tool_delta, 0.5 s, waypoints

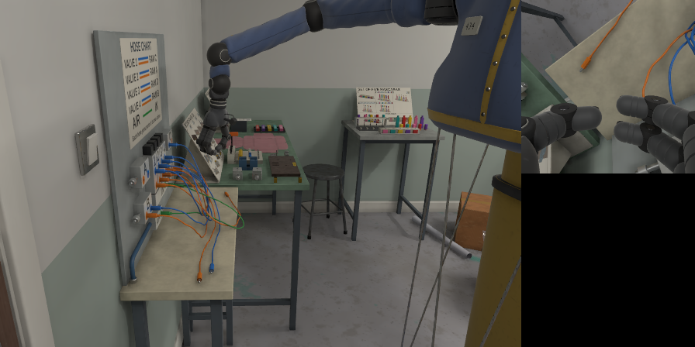R -172 411 1473, -11 99 9, -58 1 -81, 13, tips 0 -18 159, 15 18 160, -15 17 160. Base. Camera 606, 0 32 95, 100 -1 0

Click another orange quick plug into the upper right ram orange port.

R535463626508497551501t500500500i500500500 B500500500
